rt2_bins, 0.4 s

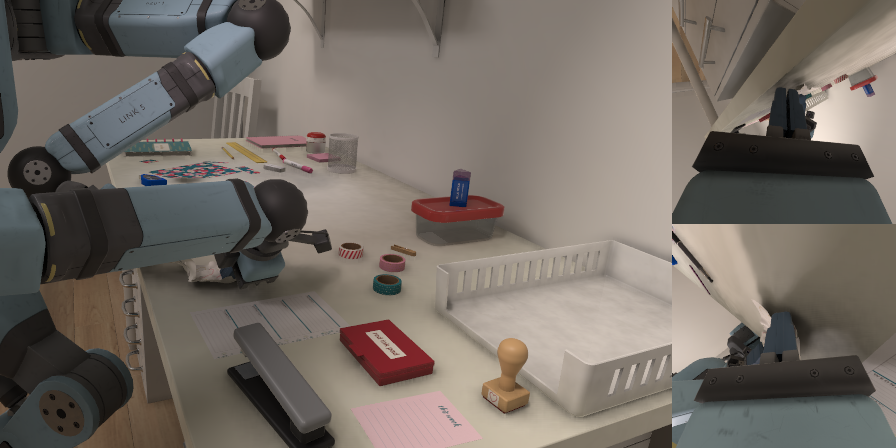R 532 160 16, -56 40 -73, 59 -42 -69, 0. L 396 121 28, 66 32 -68, 15 83 53, 1. Camera 905 -485 341, -31 90 -32, 94 34 6

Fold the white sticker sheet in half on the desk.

0 128 128 123 127 128 128 254 140 141 143 97 150 126 255
